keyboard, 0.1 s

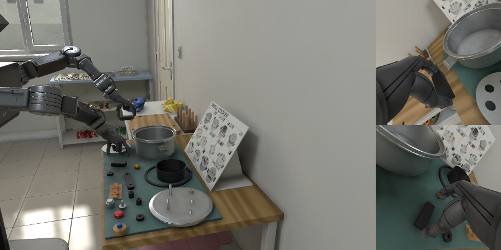R -305 557 1210, 0 100 0, 99 0 -12, 76, tips 13 -5 104, 20 83 105, 5 84 105, -8 34 56, -18 33 50. L -315 472 1477, 0 100 0, -96 0 -27, 57, tips 13 -5 105, 20 -75 106, 5 -75 105, -8 -35 47, -18 -35 43. Base. Camera 624, 0 33 94, 100 0 0

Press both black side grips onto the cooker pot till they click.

R> x1 L> x15
